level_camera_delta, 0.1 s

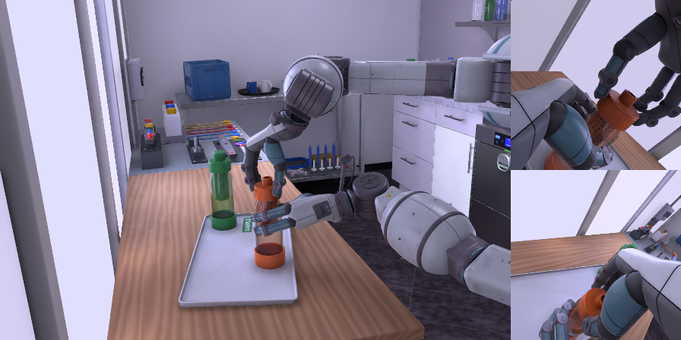R 7 370 1090, -2 100 -1, -68 -1 73, 52, tips 22 21 153, 30 92 155, 5 95 155. L 7 451 1094, -78 34 52, 57 3 82, 54, tips 27 -20 153, 31 -93 155, 4 -95 155. Camera 576, -1 29 96, 100 5 0

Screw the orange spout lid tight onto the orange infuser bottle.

R501501500501496500486t501506499i500497500m500498500 L499501499500500499485t502464491i499523495m500512497
